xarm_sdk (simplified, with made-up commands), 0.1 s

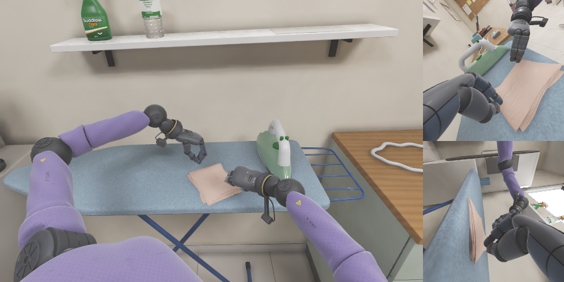R 590 258 919, 42 64 -64, -48 76 45, 0, tips 17 37 105, 26 42 106, 7 42 106. L 568 413 942, 8 -4 -100, -82 57 -9, 0, tips 16 -37 103, 26 -45 108, 7 -45 108. Camera 143 -130 1420, 58 63 -51, 72 -70 -5
right.set_servo_cartesian([590.0, 258.1, 918.7, 145.0, 38.9, -171.5])
right.set_gripper_position(0)
right.move_thumb(16.7, 37.2, 104.5)
right.move_index(26.3, 42.0, 106.4)
right.move_middle(7.2, 42.0, 106.5)
left.set_servo_cartesian([568.3, 412.8, 941.7, -174.9, 0.4, -124.8])
left.set_gripper_position(0)
left.move_thumb(16.5, -37.5, 103.1)
left.move_index(26.3, -44.9, 107.6)
left.move_middle(7.2, -44.9, 107.6)

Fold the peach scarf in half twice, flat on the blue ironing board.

right.set_servo_cartesian([568.9, 257.3, 921.6, 145.0, 38.9, -171.5])
right.move_thumb(17.7, 45.4, 101.5)
right.move_index(26.3, 35.9, 102.8)
right.move_middle(7.2, 39.1, 104.3)
left.set_servo_cartesian([568.1, 412.8, 941.6, -174.9, 0.4, -124.8])
left.move_thumb(16.3, -37.3, 103.3)
left.move_index(26.3, -43.4, 106.6)
left.move_middle(7.2, -44.4, 107.5)
